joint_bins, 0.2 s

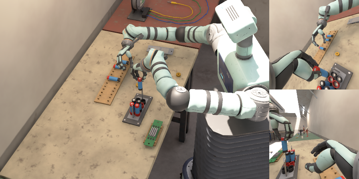R joints 25 55 0 86 140 -82 11, 498 -302 135, -18 78 -61, 88 40 25, 32, tips 13 17 104, 18 61 105, 4 62 105. L joints 110 23 -83 91 92 -67 74, 456 -157 183, -1 1 -100, -71 70 2, 13, tips 13 -25 104, 17 -50 105, 4 -52 105. Torso joints 247. Base. Camera 625 1115 1422, -8 -70 -71, -99 16 -5

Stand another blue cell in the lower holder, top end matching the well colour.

165 130 108 100 112 90 93 102 128 128 128 128 128 128 128 128 128 122 138 126 138 123 131 127 0 128 128 128 128 128 128 128 128 128 128 128 128 128
